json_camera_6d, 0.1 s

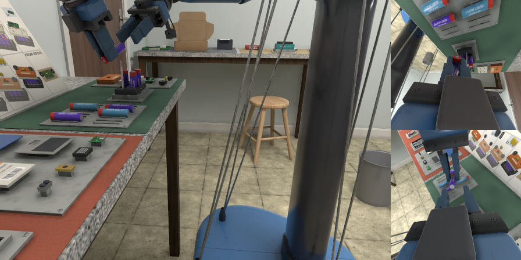R -165 -234 729, -44 76 -47, -85 -19 48, 36. L -202 -176 675, 27 69 67, -80 -23 55, 17. Base. Camera 1001, 0 -94 -35
{"right": {"position": [-0.165, -0.234, 0.729], "rotation": [-0.274, -0.618, -0.737, -0.855, -0.195, 0.481], "gripper": 0.036}, "left": {"position": [-0.202, -0.176, 0.675], "rotation": [-0.533, 0.686, -0.496, -0.803, -0.226, 0.552], "gripper": 0.017}, "base": [0.000, 0.000, 0.000]}

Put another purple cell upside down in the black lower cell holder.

{"right": {"position": [-0.176, -0.218, 0.716], "rotation": [-0.271, -0.663, -0.698, -0.843, -0.187, 0.505], "gripper": 0.036}, "left": {"position": [-0.203, -0.183, 0.679], "rotation": [-0.472, 0.721, -0.507, -0.839, -0.191, 0.509], "gripper": 0.013}, "base": [0.000, 0.000, 0.000]}
